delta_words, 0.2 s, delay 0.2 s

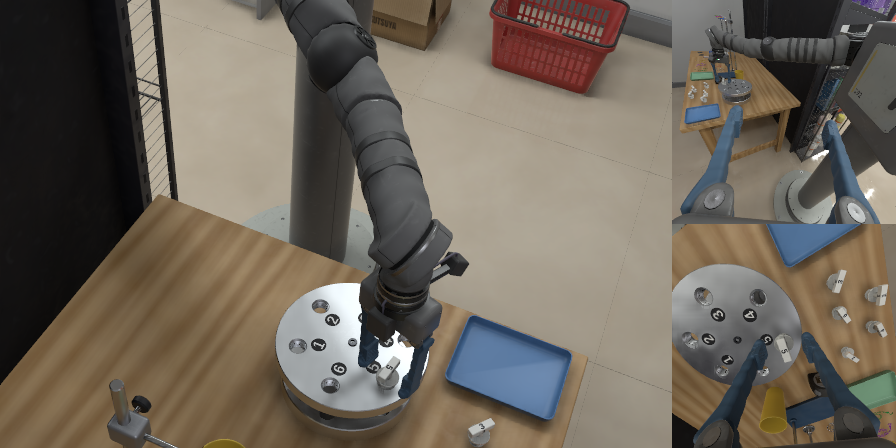R 138 1014 666, 1 100 -3, 74 -3 -68, 55. L 394 756 1333, -79 28 -55, -57 1 82, 124. Camera 1145, 5 74 67, 100 -6 0

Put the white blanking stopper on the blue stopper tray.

R right 0 cw 53 tipright 2
